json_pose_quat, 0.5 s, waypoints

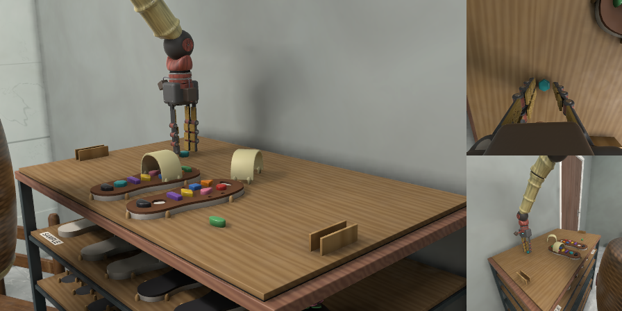R 699 -33 45, -1 0 -100, -100 1 1, 39. Base. Camera -279 -1153 369, 71 67 -24, 68 -73 -3
{"arm": {"position": [0.699, -0.033, 0.045], "rotation": [0.003, 0.702, -0.712, -0.001], "gripper": 0.039}, "base": [0.000, 0.000, 0.000]}

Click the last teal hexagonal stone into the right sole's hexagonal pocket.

{"arm": {"position": [0.700, -0.033, 0.040], "rotation": [-0.001, 0.702, -0.712, -0.002], "gripper": 0.017}}
